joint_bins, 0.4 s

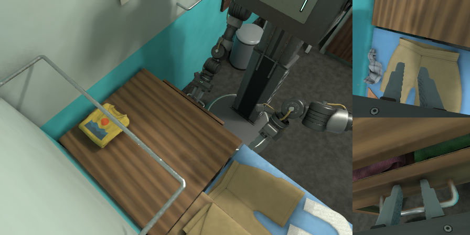R joints -25 -3 -6 75 1 -1 2, 309 -187 720, 76 9 -65, 3 -99 -10, 28. L joints 30 52 -71 127 -16 -67 5, 446 228 1000, 64 -12 -76, -76 -2 -64, 22. Torso joints 945. Base. Camera 881 259 1882, -32 -33 -89, -70 71 -2

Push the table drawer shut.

129 128 128 127 128 127 128 66 128 128 128 128 128 128 128 51 128 128 128 128
